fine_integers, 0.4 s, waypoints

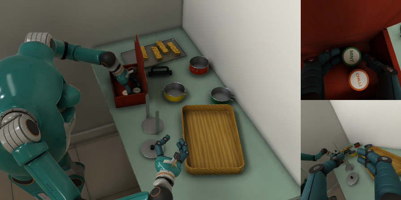R 534 -238 1089, 25 97 -7, 90 -26 -36, 30, tips 0 -24 145, 12 23 147, -12 23 147. L 404 313 813, 50 -2 -87, -10 -99 -4, 51, tips 0 35 145, 12 -34 146, -12 -33 146. Base. Camera 437 -1074 2151, 2 70 -71, 100 -5 -2
53444,-23809,108880,-15655,-8003,-10965,2969,0,-2411,14526,1152,2268,14655,-1152,2268,14655,40386,31289,81268,-30188,1669,-8102,5104,0,3467,14533,1151,-3370,14605,-1152,-3324,14593,0,0,0

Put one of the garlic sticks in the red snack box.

53433,-23813,108894,-15655,-8001,-10964,3000,0,-2440,14534,1152,2295,14629,-1151,2295,14629,40202,32020,87442,-30201,2010,-8086,5179,0,3507,14536,1151,-3415,14609,-1152,-3358,14595,-21,-3,2
